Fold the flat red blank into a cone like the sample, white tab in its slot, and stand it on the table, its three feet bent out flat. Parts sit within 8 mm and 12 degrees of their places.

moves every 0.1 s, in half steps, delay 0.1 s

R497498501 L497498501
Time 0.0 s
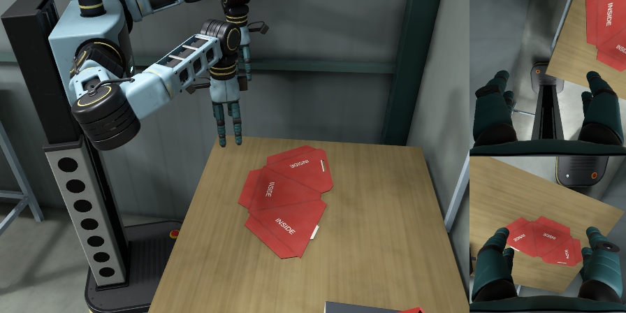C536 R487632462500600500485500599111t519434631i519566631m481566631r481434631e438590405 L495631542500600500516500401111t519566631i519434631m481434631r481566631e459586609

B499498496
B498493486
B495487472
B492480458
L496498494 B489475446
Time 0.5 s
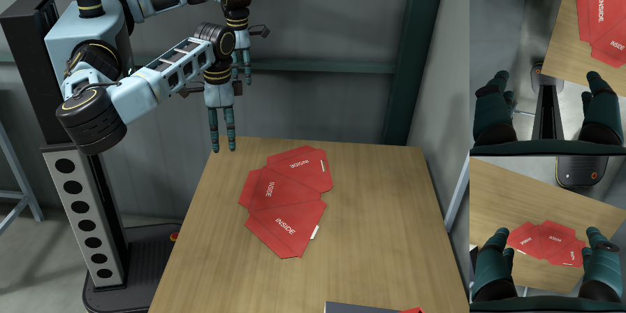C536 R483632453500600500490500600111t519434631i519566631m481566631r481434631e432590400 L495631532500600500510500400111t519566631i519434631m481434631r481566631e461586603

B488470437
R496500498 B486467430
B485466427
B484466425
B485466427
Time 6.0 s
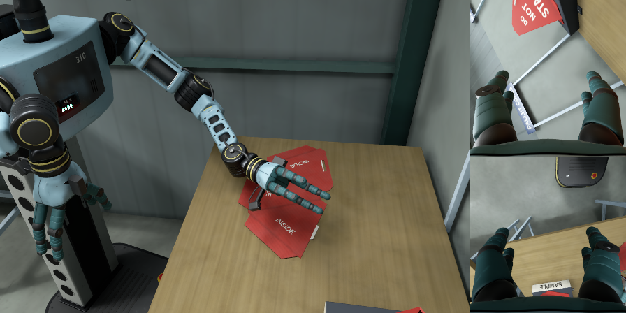C536 R420633382500600500540500592111t519435631i519565631m481565631r481435631e348589360 L531650416570494429551574544111t519566631i519434631m481434631r481566631e460642524

R523498553513516501500t500511500i500489500m500489500r500511500 L484510521473494517500
R528500567518520499500t500510499i500490499m500490499r500510499 L484512528467494521500
R532506577523524497500t500511500i500490500m500490500r500510500 L485514530461494525500
R534510582527524492500t500511500i500489500m500489500r500511500 L487512531458492526500
R535516580529524489500t500512500i500489500m500489500r500511500 L491512531458494527500
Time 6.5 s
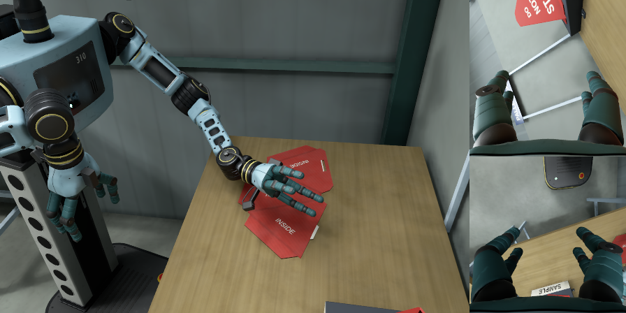C536 R424633392500600509550492587080t519453631i519549631m481549631r481451631e353586360 L529652419574490433540586532111t519566631i519434631m481434631r481566631e457646525

R534522578530522485500t500511500i500489500m500489500r500511500 L495510531458494527500
R530526572532518481500t500512500i500489500m500489500r500511500 L499510532457494529500
R528530567531516479500t500512500i500489500m500489500r500511500 L505510533457494529500
R526532561532514477500t500512500i500488500m500488500r500512500 L508510532459496530500
R522534555530514476500t500506500i500488500m500488500r500512500 L513508532459496530500
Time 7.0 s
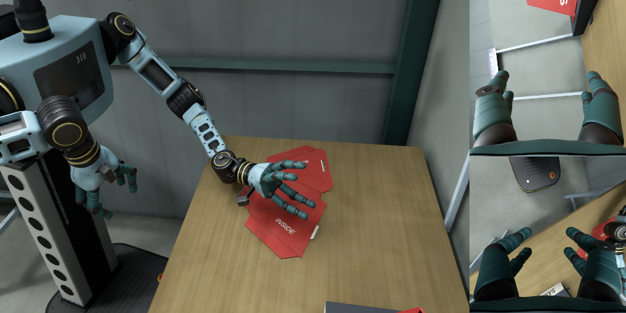C536 R431637407512595528559471575046t519470631i519533632m481533632r481467632e355587360 L528655425579487440521598506111t519566631i519434631m481434631r481566631e452650527

R519536552531512474500t500506500i500494500m500494500r500506500 L514508532461496531500e496506509
R517538547531512474500i500494500m500494500r500506500 L517506531460496533500
R516540544529510473500t500504499i500495499m500495499r500505499 L519506532462496534500
R515540541529510473500t500507498i500489497m500489497r500511497 L523506532462496534500
R513540540530510471500t500499500i500498500m500498500r500502500 L525508533462496534500
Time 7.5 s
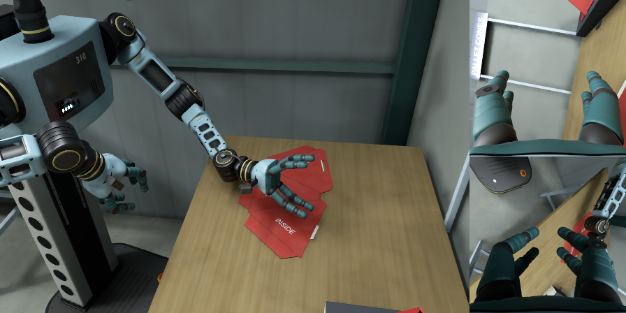C536 R437645418531583546558445560023t519481631i519521631m481521631r481479631e350594359 L532657432583490445497597477111t519566631i519434631m481434631r481566631e451652530

R510540537530510471500t500498500 L525508533462496534500
R509542534528512471500t500497501 L528508532463496536500
R508542532527512472500 L530508532464496537500
R506542531527512472500i500501500m500501500r500499500 L530508532464494537500
R506540531527512472500 L530510531466494538500
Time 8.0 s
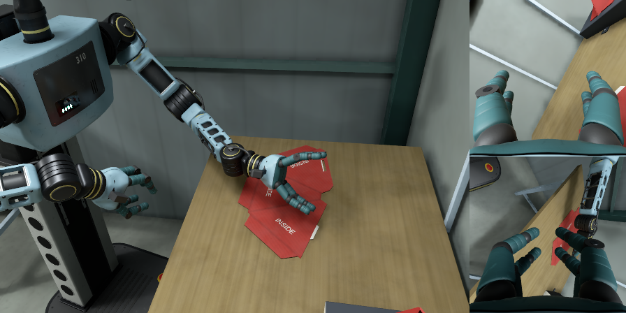C536 R439653424547567557550426545023t519480631i519519631m481519631r481481631e346599360 L537659437586496449477586455111t519566631i519434631m481434631r481566631e450653530

R504540530526512470500 L532510531466494538500e507494503
R503538529525512472500 L532512531468492539500e511492505
R501534522519512476500 L526510526473494532500
R500528515514512482500 L521508522480494526500
R499522513510510487500 L514506517485496520500
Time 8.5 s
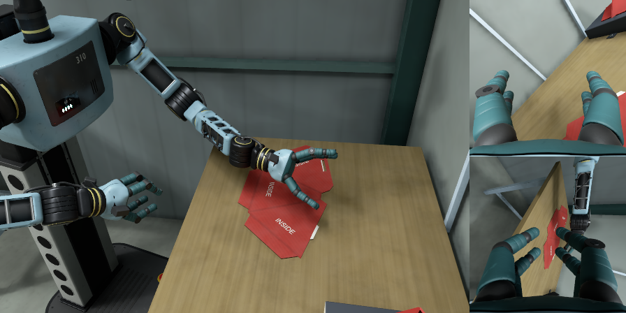C536 R441660431562546563538411527023t519480631i519520631m481520631r481480631e347603360 L544662443588508452460566436111t519566631i519434631m481434631r481566631e451653531

R499518513509508489500 L513506514486496518500
R499518513509508489500 L513508514488494519500
R498518514510510487500 L515508515488494519500
R498518514509510484500 L514508517487494520500
R499520513509512484500 L516510518484494521500
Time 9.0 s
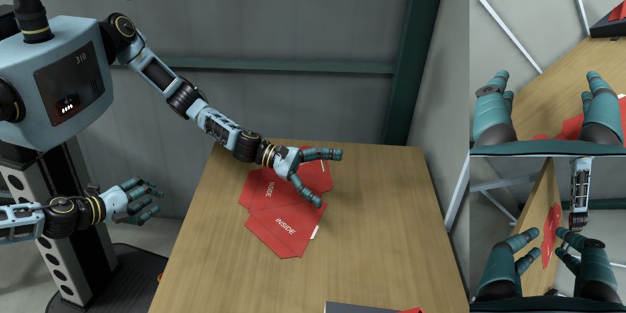C536 R441663433570535563531407518023t519480631i519520631m481520631r481480631e344611362 L547663446588515454454553429111t519566631i519434631m481434631r481566631e452652532

R498522514512516481500 L519514521482490527500
R497524516514520478500e436602568 L522518525479488533500
R495528517515526476500e424608589 L525522528478484536500
R492526518513530475500e420604609 L525526528476482540500
R489524519508530475500e423592619 L525528528478480541500
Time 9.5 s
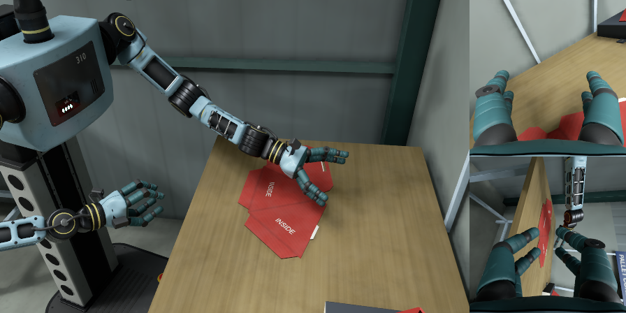C536 R441667436579520558520402507023t519480631i519520631m481520631r481480631e334629371 L551667450587526457450534420111t519566631i519434631m481434631r481566631e454650532

R489520519505530478500 L521530527478478541500
R489516519503528482500 L518532525482478538500
R492510518503526484500 L514530523483478534500
R493506517501522487500 L511528520487480529500
R493504512498518488500 L508524517490482524500
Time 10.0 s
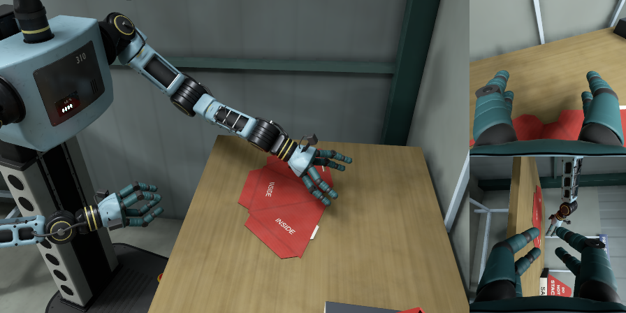C536 R440671440591505541506400500023t519480631i519520631m481520631r481480631e321644395 L556674455583543465457509410111t519566631i519434631m481434631r481566631e456648529

R493502510499514493500 L506516511493486517500
hold
hold
hold
hold
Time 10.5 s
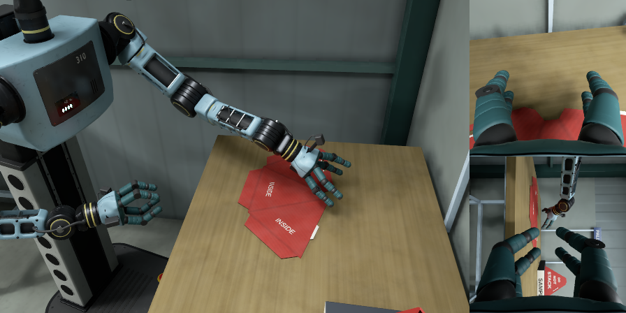C536 R439671441595501533501400500023t519480631i519520631m481520631r481480631e317647406 L557677457580551469464500407111t519566631i519434631m481434631r481566631e457647526

hold
hold
hold
R497498501 L497500501
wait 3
R499524502 L496518500e503498499
R499554502 L496536500
R501584503 L495546502
